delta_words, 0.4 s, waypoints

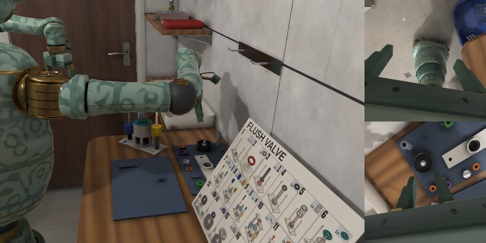R 79 449 1065, 25 97 -3, -9 0 -100, 32. L -483 393 1248, 0 100 0, 89 0 -46, 110. Base. Camera 594, 1 40 91, 100 -3 0

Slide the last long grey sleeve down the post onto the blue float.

R right 78 down 50 away 30 tipnear 3 cw 12 tipright 16 L right 0 B500500500
